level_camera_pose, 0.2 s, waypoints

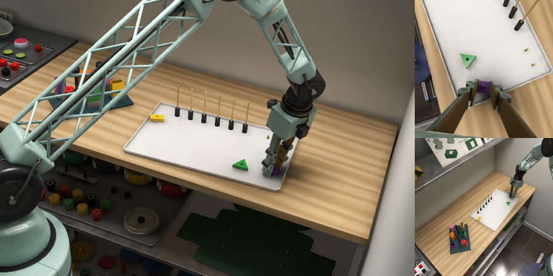R 282 1102 1440, -12 98 14, 75 0 66, 34. Base. Camera 1987, 4 57 82, 100 -7 0
R571775610488598514575500566034 B500500500

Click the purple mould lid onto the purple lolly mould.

R570774610488598514575500566001
